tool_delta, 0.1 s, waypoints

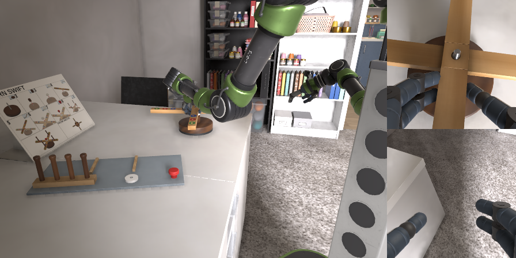R 499 365 1276, -17 71 69, 97 0 24, 59, tips 0 -39 145, 12 37 146, -12 37 146. L 1 402 1230, 4 80 60, 100 -1 -5, 26, tips 0 23 144, 12 -20 146, -12 -21 146. Base. Camera 511, 0 37 93, 100 1 0

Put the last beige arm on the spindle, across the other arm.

R500499500500500500500t500500500i500500500m500500500 L499499499500500500486t500480493i500518494m500519493 B500500500
